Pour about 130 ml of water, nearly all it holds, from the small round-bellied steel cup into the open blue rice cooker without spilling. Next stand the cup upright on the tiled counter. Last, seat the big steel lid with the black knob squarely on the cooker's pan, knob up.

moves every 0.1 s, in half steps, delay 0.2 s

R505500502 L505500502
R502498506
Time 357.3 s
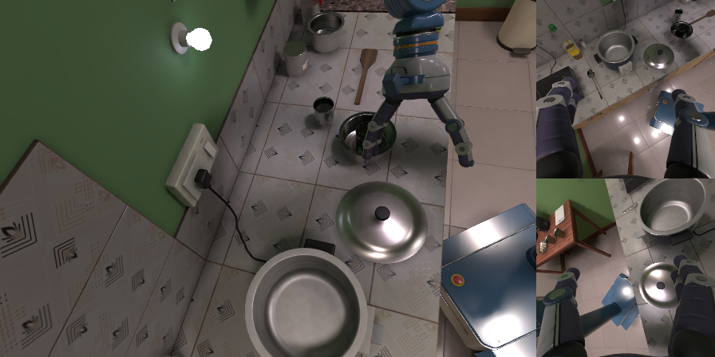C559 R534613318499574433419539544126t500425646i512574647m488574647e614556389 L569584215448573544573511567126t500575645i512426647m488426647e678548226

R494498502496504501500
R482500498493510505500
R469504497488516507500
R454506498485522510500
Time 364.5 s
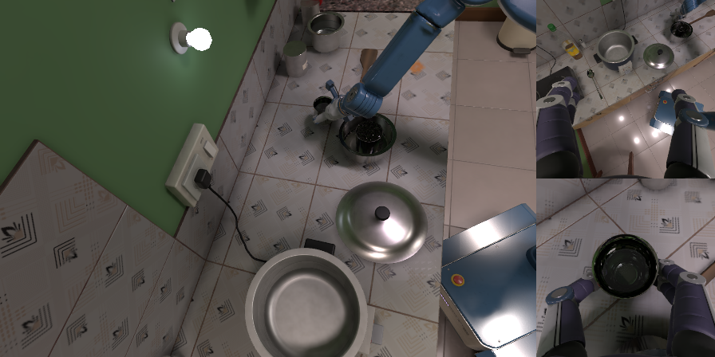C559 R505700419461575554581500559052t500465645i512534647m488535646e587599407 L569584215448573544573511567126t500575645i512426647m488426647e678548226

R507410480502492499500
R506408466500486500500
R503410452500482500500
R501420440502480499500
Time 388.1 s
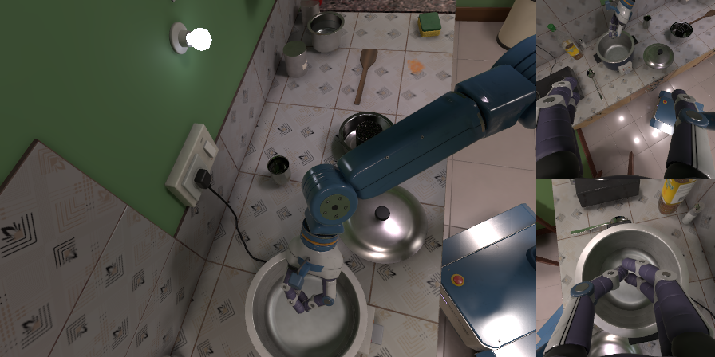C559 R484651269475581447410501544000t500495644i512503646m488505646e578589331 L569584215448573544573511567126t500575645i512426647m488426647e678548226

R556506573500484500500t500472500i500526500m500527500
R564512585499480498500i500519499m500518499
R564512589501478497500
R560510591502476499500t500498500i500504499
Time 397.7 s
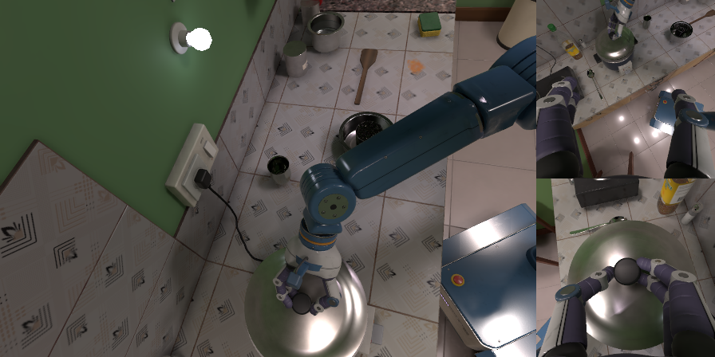C559 R484651269475581447410501544026t500478644i512522646m488519646e577589331 L569584215448573544573511567126t500575645i512426647m488426647e678548226

hold
hold
R530524510
hold
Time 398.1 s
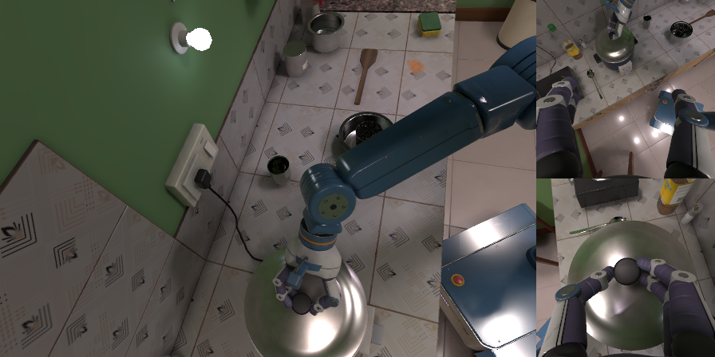C559 R483651269475581447410501544026t500478644i512522646m488519646e577589331 L569584215448573544573511567126t500575645i512426647m488426647e678548226

R530524510
hold
hold
R527526509500500494500
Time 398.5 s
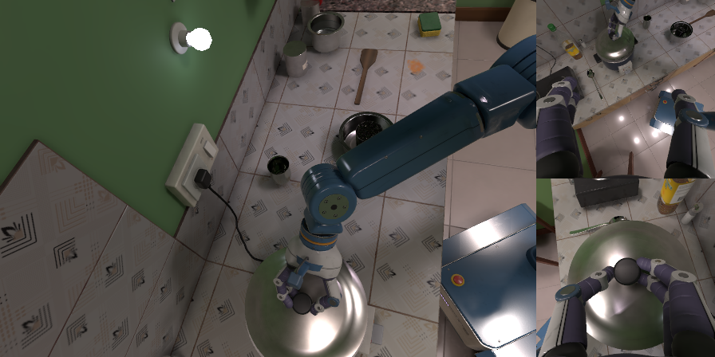C559 R484651269475581447410501544026t500478644i512522646m488519646e578589331 L569584215448573544573511567126t500575645i512426647m488426647e678548226

R525532510496500495500
R523536510496500495500
R521532511496500495500t500524490i500477491
R523532509496500495500
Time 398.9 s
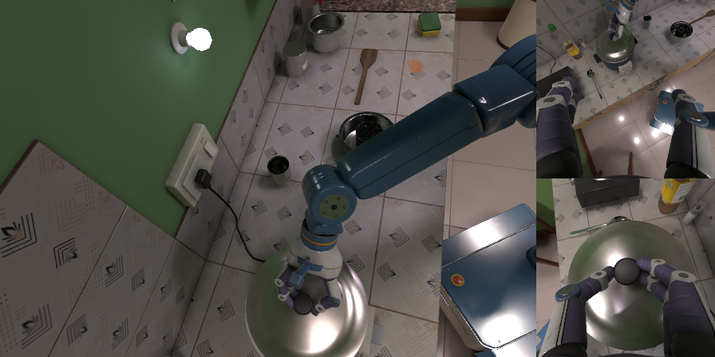C559 R484653269475580446410502544026t500478644i512522646m488519646e578589331 L569584214448573544573511567126t500575645i512426647m488426647e678548226

R523530509496500495500
R523528509
R522526507499500496500
hold
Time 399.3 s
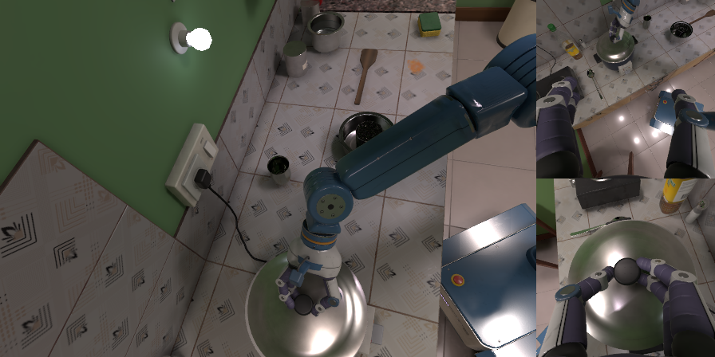C559 R484657269475578443410504544026t500478644i512522646m488519646e577590332 L569584215448573544573511567126t500575645i512426647m488426647e678548226

R524520508
hold
hold
Rt500519493i500482494m500486495
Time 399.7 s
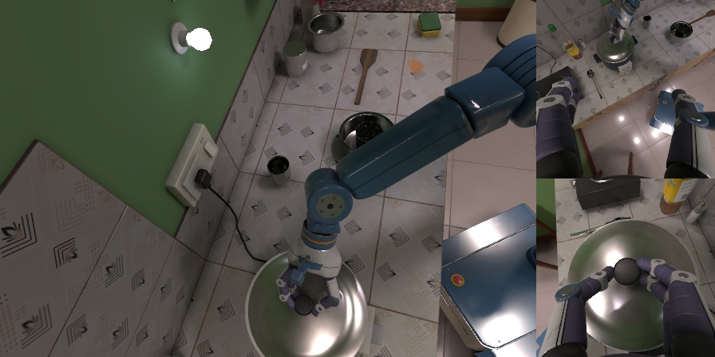C559 R484658269475577442410504544025t500478644i512522646m488519646e576590332 L570584215448573544573511567126t500575645i512426647m488426647e678548226

Rt500506498i500494498m500495498
R519518506t500499500i500501500m500501500
R519516506t500497500i500503500m500503500
R522516507t500496500i500505500m500505500
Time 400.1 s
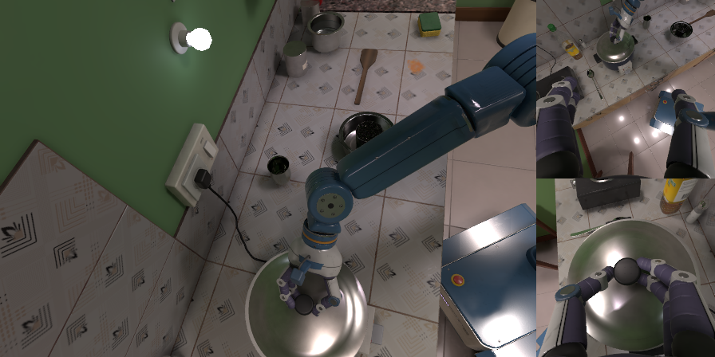C559 R484658269475577442410504544026t500478645i512523646m488519646e577590332 L570584215448573544573511567126t500575645i512426647m488426647e678548226

R522514507t500483500i500517500m500520500
R523506509t500479500i500520500m500523500
R525498514t500485500i500514500m500517500
R525486520
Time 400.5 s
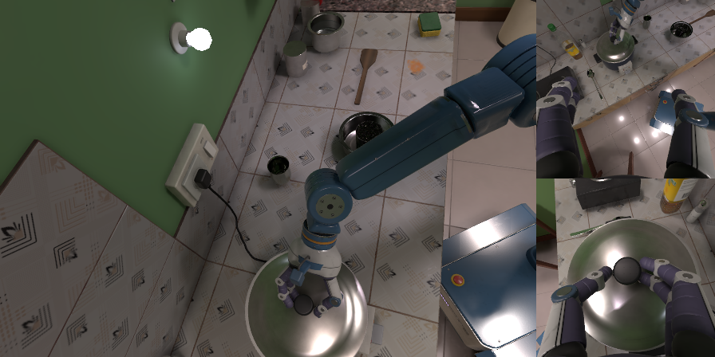C559 R484658269475578442410504544041t500470645i512530646m488527646e577590332 L569584215448573544573511567126t500575645i512426647m488426647e678548226

R524476525
R524462529501500497500t500499501
R526452535
R527444537499500498500
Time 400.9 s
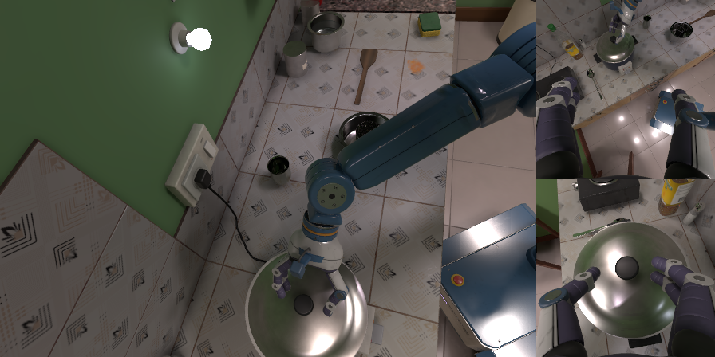C559 R485652272475577442410504544071t500456645i512544646m488543646e578585334 L569584215448573544573511567126t500575645i512426647m488426647e678548226

R527442537
R524448534
R521458526
R516470520
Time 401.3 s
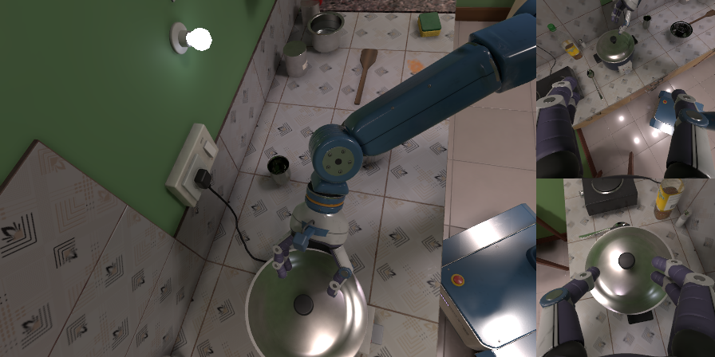C559 R487640278474577442410504544072t500455646i512544646m488544646e583576340 L569584215448573544573511567126t500575645i512426647m488426647e678548226

R512478515500500500500
hold
hold
hold
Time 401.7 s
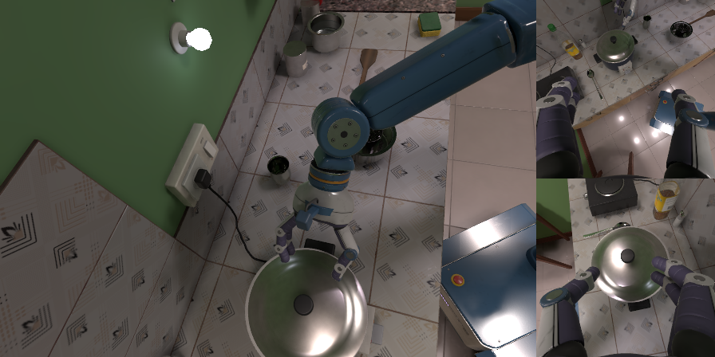C559 R490632283475577442410504544072t500455646i512544646m488544646e585571343 L569584215448573544573511567126t500575645i512426647m488426647e678548226

hold
hold
R505496502
R504496500
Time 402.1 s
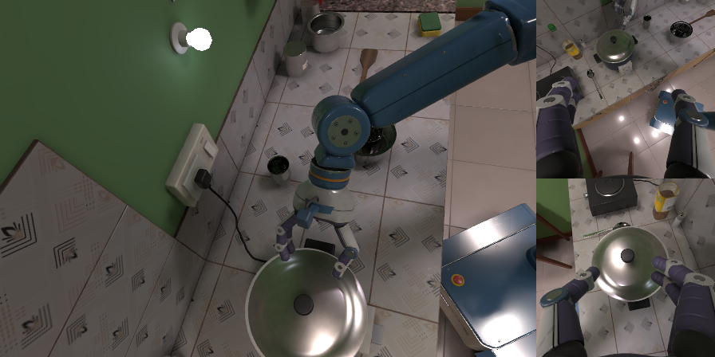C559 R490631283475577442410504544072t500455646i512544646m488544646e585571343 L569584215448573544573511567126t500575645i512426647m488426647e678548226

hold
R505498502
hold
hold
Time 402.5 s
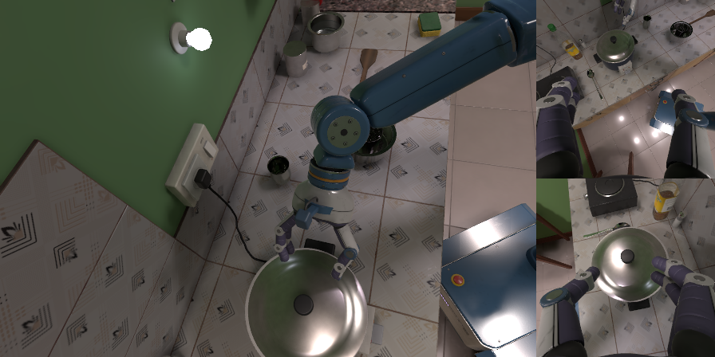C559 R490631283475577442410504544072t500455646i512544646m488544646e585572343 L569584215448573544573511567126t500575645i512426647m488426647e678548226

hold
hold
hold
hold
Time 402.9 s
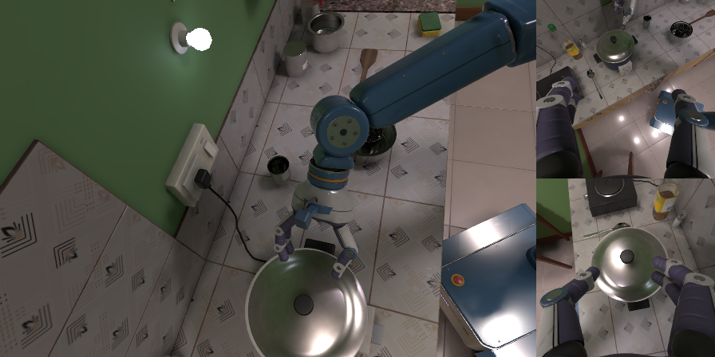C559 R489631283475577442410504544072t500455646i512544646m488544646e585572343 L569584215448573544573511567126t500575645i512426647m488426647e678548226

hold
hold
hold
hold
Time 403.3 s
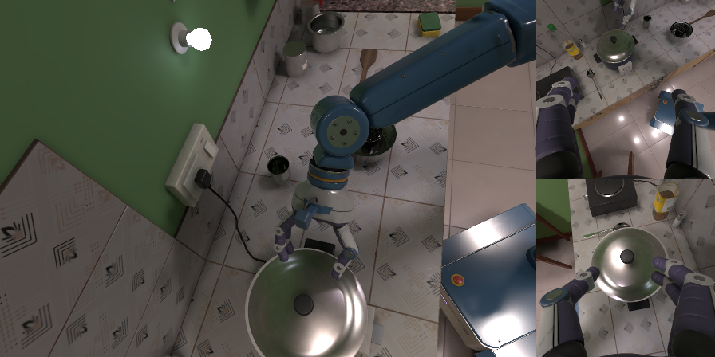C559 R489631283475577442410504544072t500455646i512544646m488544646e585572343 L569584215448573544573511567126t500575645i512426647m488426647e678548226

hold
hold
hold
hold
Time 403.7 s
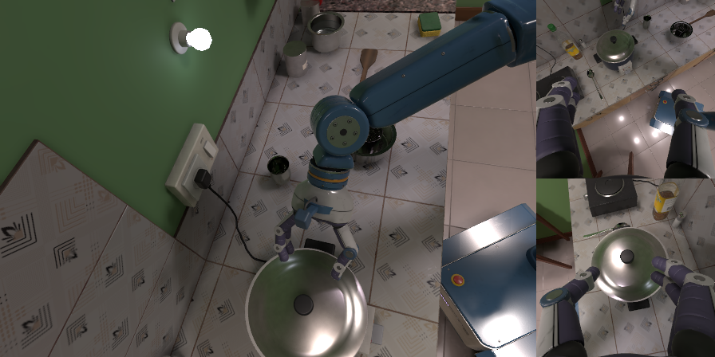C559 R489631283475577442410504544072t500455646i512544646m488544646e585572343 L569584215448573544573511567126t500575645i512426647m488426647e678548226

hold
hold
hold
hold
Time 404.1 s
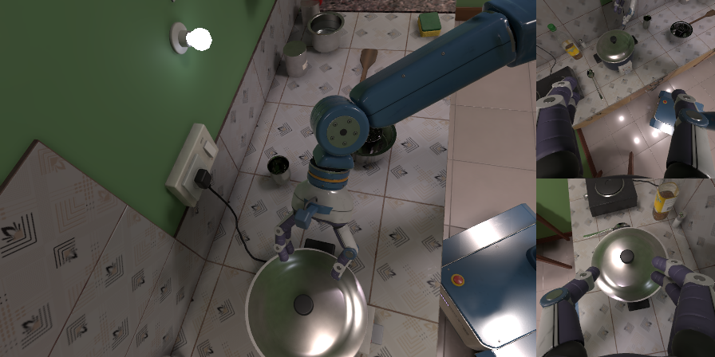C559 R489631283475577442410504544072t500455646i512544646m488544646e585572343 L569584215448573544573511567126t500575645i512426647m488426647e678548226

done
